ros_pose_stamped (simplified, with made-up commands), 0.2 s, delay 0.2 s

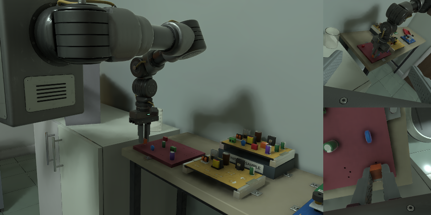R 504 -57 43, 0 0 -100, -97 23 0, 16. L 387 311 333, 42 -86 -28, -86 -47 17, 110. Base. Camera -278 -702 387, 79 57 -21, 59 -81 3
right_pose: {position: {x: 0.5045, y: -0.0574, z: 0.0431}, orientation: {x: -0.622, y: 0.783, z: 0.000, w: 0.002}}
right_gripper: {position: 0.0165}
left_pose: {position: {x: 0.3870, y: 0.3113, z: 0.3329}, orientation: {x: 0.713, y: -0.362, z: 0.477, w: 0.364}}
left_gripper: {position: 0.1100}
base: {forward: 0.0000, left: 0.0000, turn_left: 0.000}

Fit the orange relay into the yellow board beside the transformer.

right_pose: {position: {x: 0.5008, y: -0.0902, z: 0.1095}, orientation: {x: -0.707, y: 0.707, z: -0.001, w: 0.003}}
right_gripper: {position: 0.0110}
left_pose: {position: {x: 0.3866, y: 0.3114, z: 0.3330}, orientation: {x: 0.713, y: -0.362, z: 0.477, w: 0.364}}
